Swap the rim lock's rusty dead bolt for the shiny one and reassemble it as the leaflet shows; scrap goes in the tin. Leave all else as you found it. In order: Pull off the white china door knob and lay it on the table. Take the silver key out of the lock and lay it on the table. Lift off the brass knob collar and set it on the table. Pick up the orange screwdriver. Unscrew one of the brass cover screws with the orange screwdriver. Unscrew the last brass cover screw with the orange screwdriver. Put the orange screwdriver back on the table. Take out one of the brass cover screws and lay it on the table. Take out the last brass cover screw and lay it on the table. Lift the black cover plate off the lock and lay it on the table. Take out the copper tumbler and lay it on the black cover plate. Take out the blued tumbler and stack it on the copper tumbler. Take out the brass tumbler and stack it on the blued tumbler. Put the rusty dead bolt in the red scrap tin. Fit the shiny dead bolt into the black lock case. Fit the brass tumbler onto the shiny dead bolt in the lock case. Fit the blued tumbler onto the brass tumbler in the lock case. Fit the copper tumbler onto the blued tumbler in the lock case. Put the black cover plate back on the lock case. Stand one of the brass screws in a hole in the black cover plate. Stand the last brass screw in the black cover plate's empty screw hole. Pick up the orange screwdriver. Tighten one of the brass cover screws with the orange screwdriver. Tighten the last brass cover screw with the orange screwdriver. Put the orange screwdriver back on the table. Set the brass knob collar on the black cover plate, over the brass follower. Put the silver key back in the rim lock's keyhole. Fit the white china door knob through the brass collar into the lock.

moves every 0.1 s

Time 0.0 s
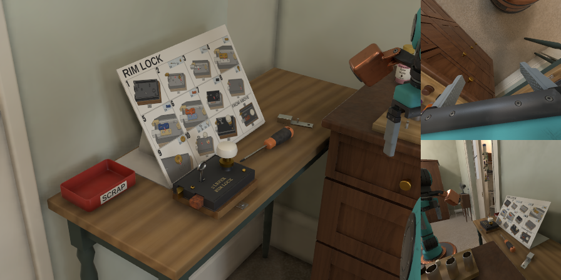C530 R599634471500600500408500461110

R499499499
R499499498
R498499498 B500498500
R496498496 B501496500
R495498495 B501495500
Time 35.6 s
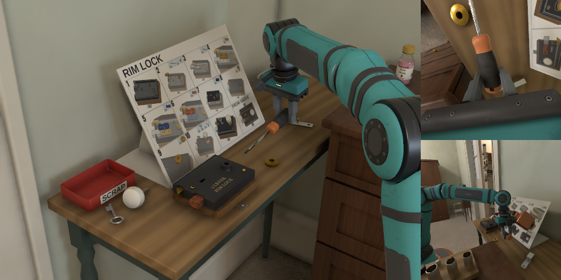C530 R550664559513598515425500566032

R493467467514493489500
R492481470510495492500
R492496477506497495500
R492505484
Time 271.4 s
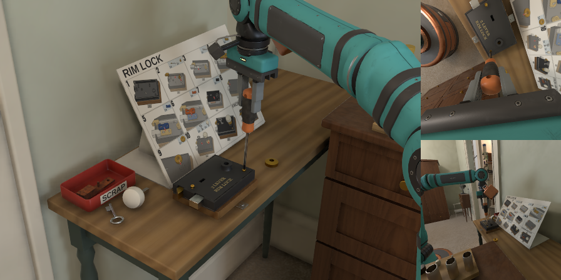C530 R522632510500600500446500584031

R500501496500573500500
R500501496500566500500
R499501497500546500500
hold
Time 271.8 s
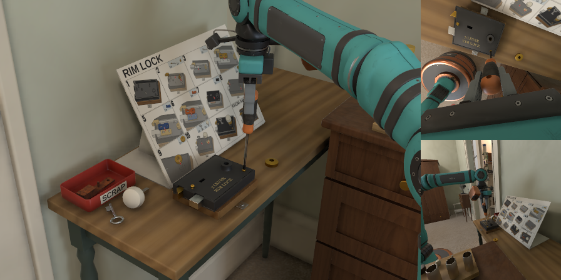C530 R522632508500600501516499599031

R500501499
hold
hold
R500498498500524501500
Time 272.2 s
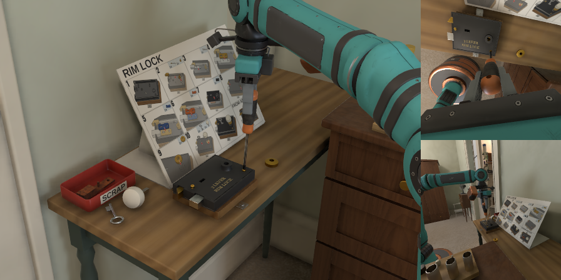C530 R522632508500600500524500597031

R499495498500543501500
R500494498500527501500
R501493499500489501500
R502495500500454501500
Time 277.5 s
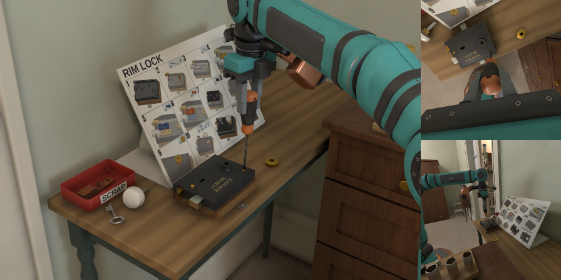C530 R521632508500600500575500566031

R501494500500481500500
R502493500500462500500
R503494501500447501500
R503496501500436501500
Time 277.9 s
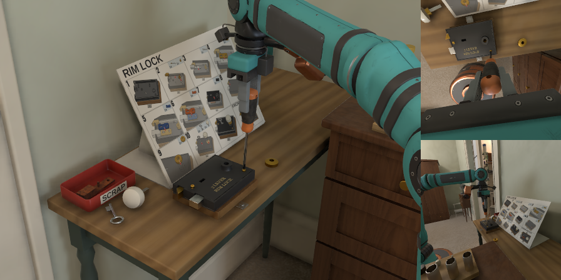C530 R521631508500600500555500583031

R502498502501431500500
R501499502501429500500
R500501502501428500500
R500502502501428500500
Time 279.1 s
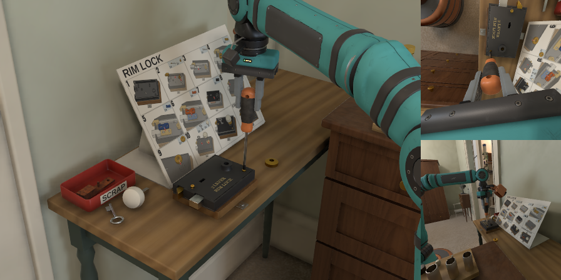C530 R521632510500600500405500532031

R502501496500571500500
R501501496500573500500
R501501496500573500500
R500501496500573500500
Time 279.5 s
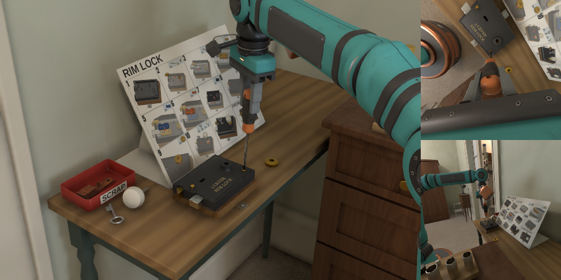C530 R522632509500600500465499593031

R500501496500566500500
R499501497500546500500
R500501498500525500500
hold
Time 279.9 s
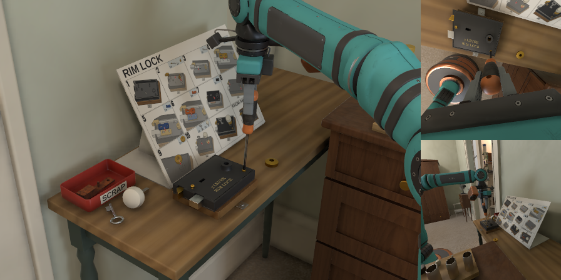C530 R522632508500600501521499598031

hold
hold
R500497499500524500500
R499494498500544500500
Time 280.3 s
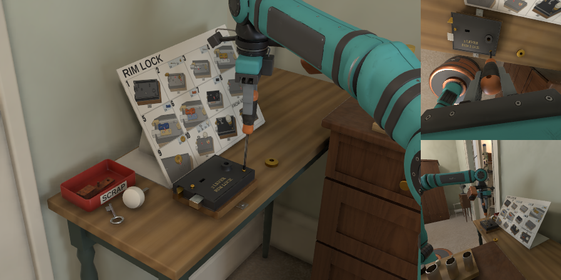C530 R522632508500600500528500596031

R499493498500528500500
R501493499500489501500
R502496500500454501500
R502498502500436500500
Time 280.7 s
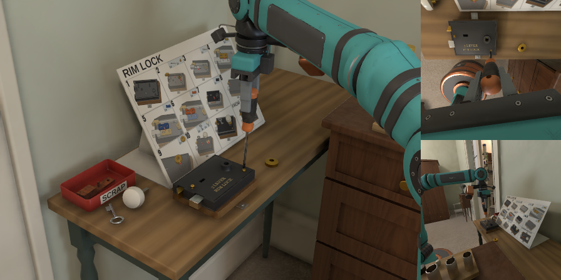C530 R522631508500600500541500591031

R501499503501431500500
R501501502501429500500
R500502502501428500500
R500503502501428500500
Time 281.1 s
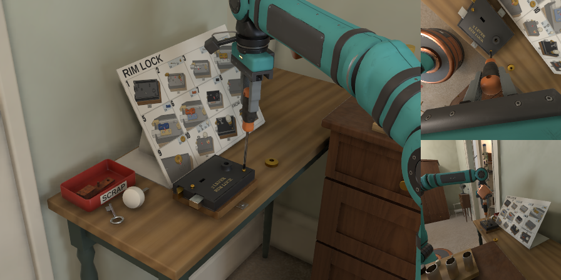C530 R522631509500600500465500594031

R499503502500428500500
R498502502500428500500
R498502501500431500500
R499501500500465500500
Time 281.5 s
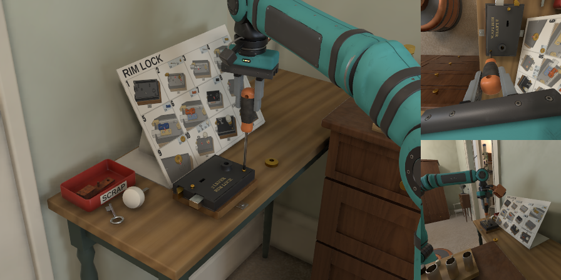C530 R521632510500600500405500530031

R502501499500509501500
R503501498500546501500
R503501497500564500500
R502501496500571500500
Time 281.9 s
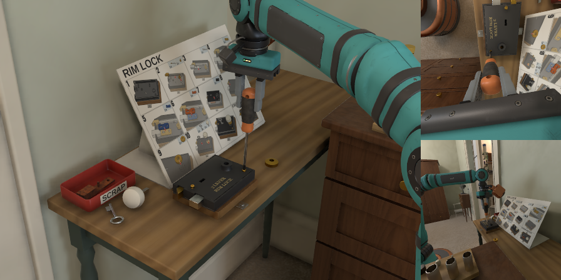C530 R522632510499600500415499553031

R501500496500572499500
R501500496500573500500
R500500496499573500500
R500500496500570500500
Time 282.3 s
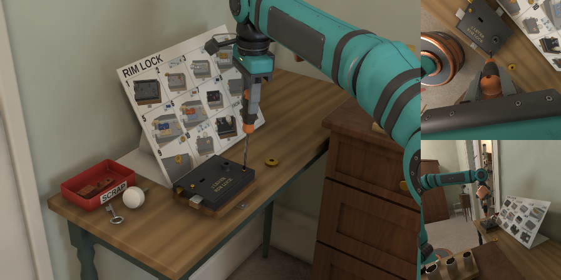C530 R522632509500600500480500598031

R499500497500551500500
hold
R500500499
hold
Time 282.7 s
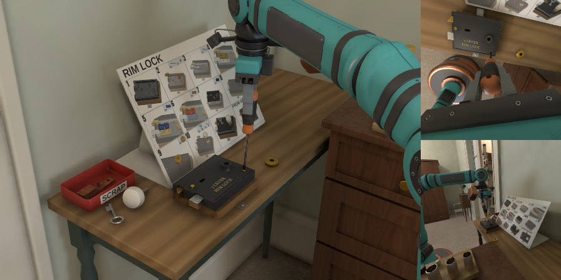C530 R522632508500600500523500597031

R501500499500502501500
hold
hold
R499497498500523500500
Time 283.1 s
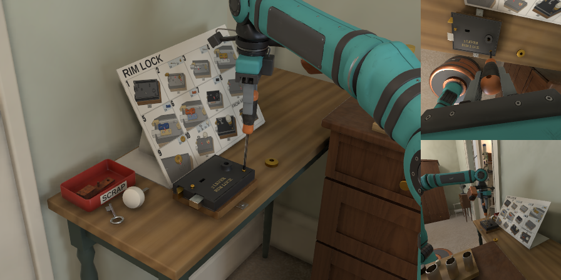C530 R522632509500600500524500597031

R499494497500543500500
R499493498500527500500
R501493499500489501500
R502496501500453501500
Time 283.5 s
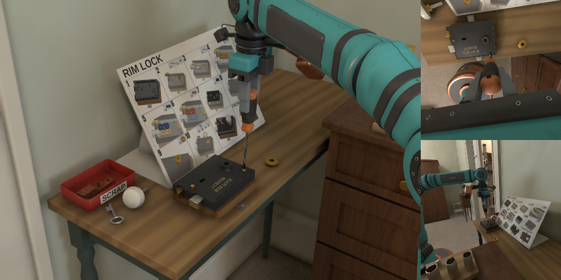C530 R521631508500600500547500588031

R502498502500436500500
R501499502501430500500
R501500502501429500500
R500502502501428500500
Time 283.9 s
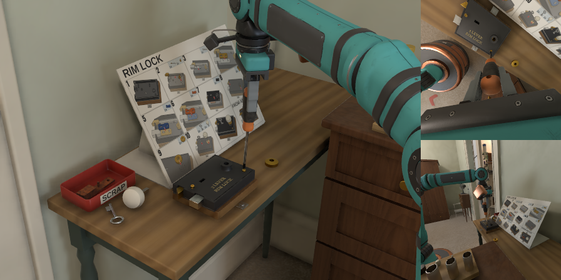C530 R522631509500600500485500599031

R500503502501428500500
R499504502501428500500
R498502502500428501500
R498501501500431500500
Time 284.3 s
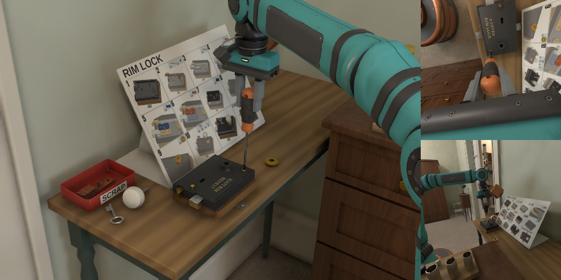C530 R521632510500600500418500557031

R499501500500465500500
R501500499500509500500
R503500498500546500500
R503500497500564500500
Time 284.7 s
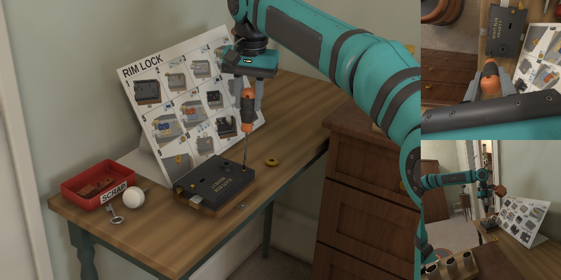C530 R521632510500600500404500529031

R502500496500570500500
R502500496500572500500
R501500496500573500500
R500500496500572500500
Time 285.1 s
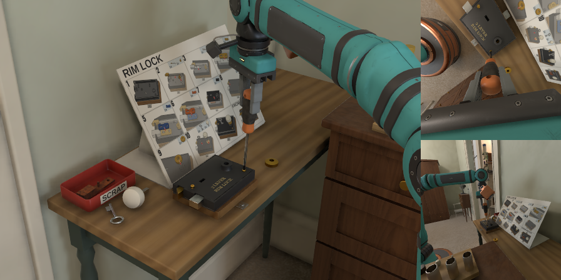C530 R522632509500600500452500588031

R499500496500569500500
R499500497500549500500
R500500498500528500500
hold
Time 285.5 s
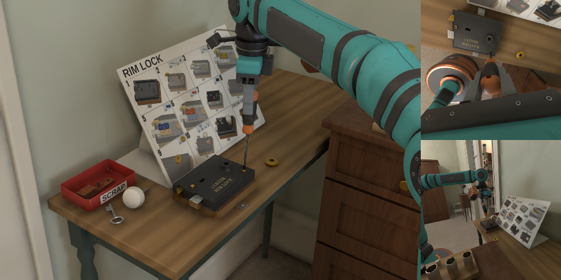C530 R522632508500600500522500598031

hold
hold
hold
R500497498500522501500
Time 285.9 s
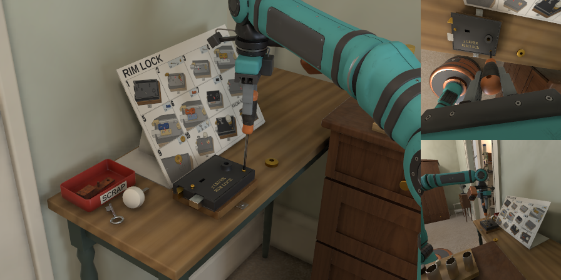C530 R522632508500600500525500597031

R499494498500542501500
R500493498500526500500
R501493499500488500500
R502496500500453500500
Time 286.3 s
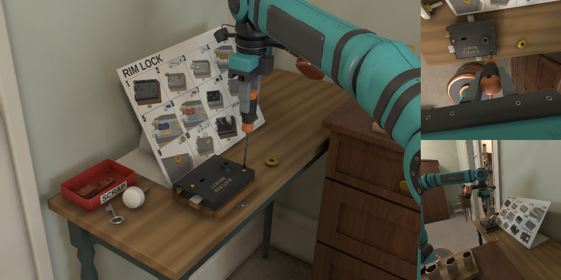C530 R522631508500600500547500588031

R502498502500436500500
R501499503500431500500
R501500503501429500500
R500502502501428501500
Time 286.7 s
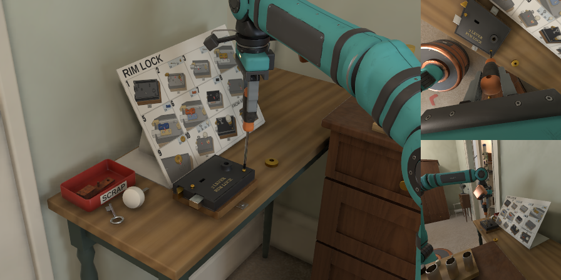C530 R522631509500600499485501599031

R499503502501428501500
R499504502500428501500
R498503502500428500500
R498502501500431500500
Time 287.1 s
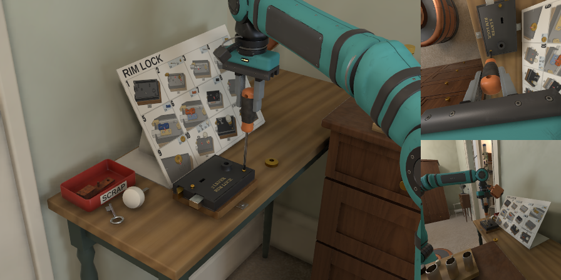C530 R521632510500600500412500548031

R499501500500465500500
R501500499500509500500
R503501498500546500500
R503501497500564500500
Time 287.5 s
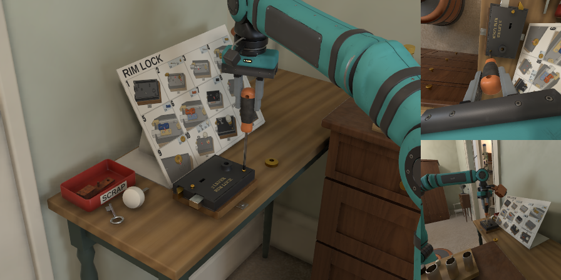C530 R521632510500600500407500536031

R502501496500571500500
R501501496500573500500
R501501496500573500500
R500501496500573500500
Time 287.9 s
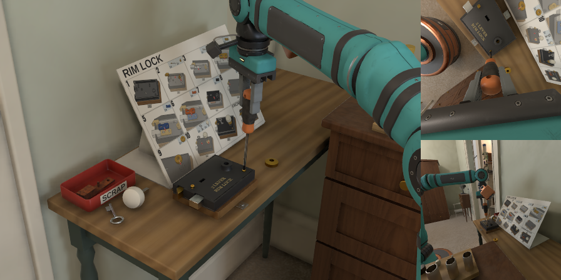C530 R522632509500600500460500592031

R500501496500570500500
R500501497500552500500
R500501498500531500500
hold
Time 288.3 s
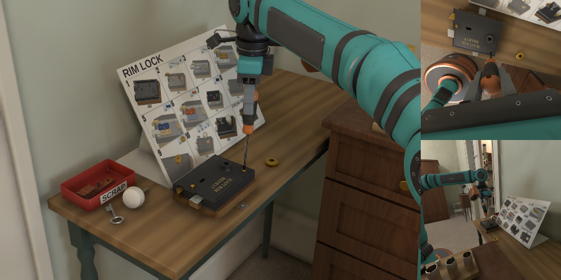C530 R522632508500600500519500598031

hold
hold
hold
R501501499500498501500
R501499499500494500500
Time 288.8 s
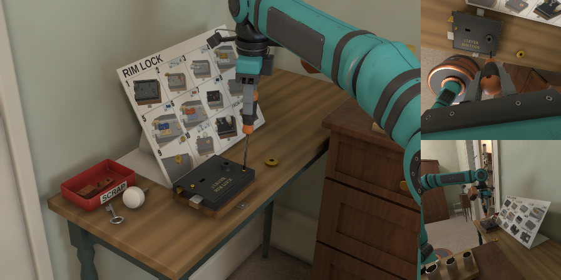C530 R522632508500600500522500598031

R501492499500494500500
R500483499500493500500
R497478497500482500500
R493479494500466500500
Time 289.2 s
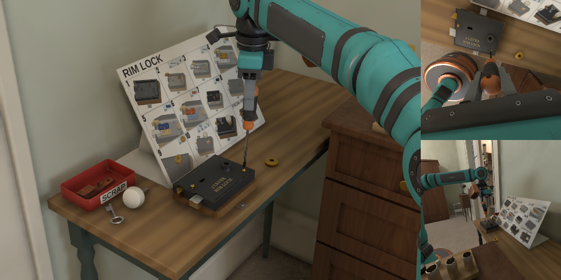C530 R522629508500600500511500599031

R488485492500450500500
R485490490500439500500
R484493490500434501500
R485495490500432501500
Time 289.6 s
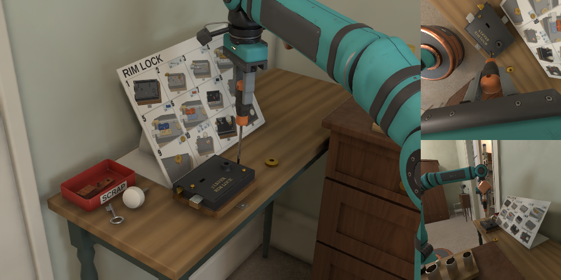C530 R517625506500600500451501587031

R486496491500431501500
R486497491501431501500
R486498491501431501500
R487498491500431501500
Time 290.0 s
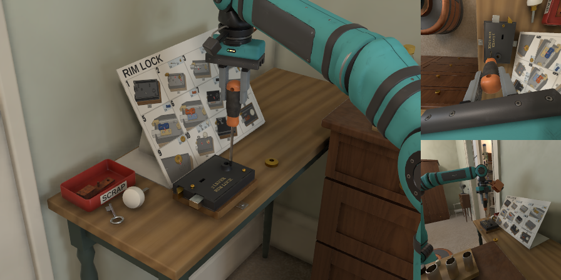C530 R512625503500600500404500528031

R487498491500431500500
R487498491500431500500
R487498491500431501500
R488498491500431501500
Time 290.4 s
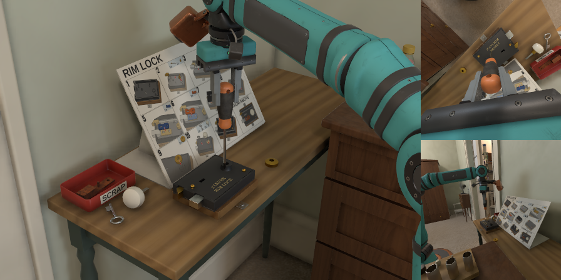C530 R508624501500600500412501452031

R488499492500431501500
R488499492500430500500
R488499492500430500500
R488499491500431500500
